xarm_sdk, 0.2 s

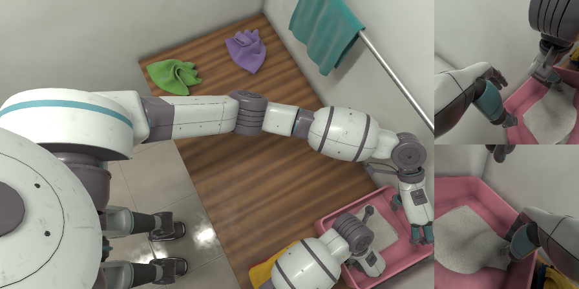R 756 -99 49, 2 1 -100, 60 -80 0, 10, tips 21 36 154, 25 67 155, 6 67 155. L 864 -5 192, 23 -30 -93, -14 93 -33, 86, tips 21 -5 153, 30 -111 155, 6 -111 154. Base. Camera 294 -39 1148, 3 33 -94, 100 -9 0
right.set_servo_cartesian([755.7, -99.0, 49.5, 179.8, -1.0, 36.8])
right.set_gripper_position(74)
right.move_thumb(21.3, 35.9, 154.5)
right.move_index(25.1, 66.7, 154.6)
right.move_middle(5.7, 66.6, 155.0)
left.set_servo_cartesian([864.4, -5.0, 191.7, -160.3, 9.8, -168.1])
left.set_gripper_position(614)
left.move_thumb(21.4, -4.8, 153.5)
left.move_index(29.9, -111.3, 154.9)
left.move_middle(6.0, -111.2, 154.2)
base.move(0.0, 0.0, 0.0)

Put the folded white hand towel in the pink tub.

right.set_servo_cartesian([753.5, -92.0, 39.5, 179.1, -1.1, 35.8])
right.set_gripper_position(0)
right.move_thumb(25.5, 75.7, 139.6)
right.move_index(29.0, 44.9, 145.2)
right.move_middle(6.2, 54.7, 149.6)
left.set_servo_cartesian([864.5, -4.8, 191.5, -160.3, 9.8, -168.1])
left.set_gripper_position(617)
left.move_thumb(21.2, -4.9, 153.4)
left.move_index(29.9, -111.5, 154.9)
left.move_middle(6.0, -111.4, 154.2)
base.move(-0.2, 0.1, 0.0)
